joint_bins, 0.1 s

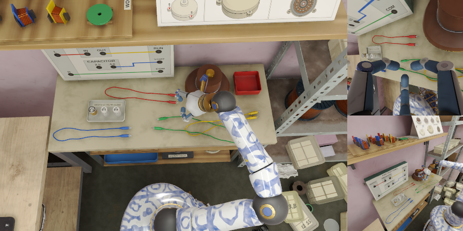R joints 95 60 108 108 140 -64 -29, 482 -105 142, 41 41 -82, -57 -58 -58, 27, tips 0 -21 132, 19 10 132, -19 10 132. Torso joints 477. Base. Camera 55 -16 1129, 36 -4 -93, -13 -99 -1

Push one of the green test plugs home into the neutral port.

125 134 128 126 128 121 115 49 128 128 128 128 128 128 128 128 128 128 128 128 128
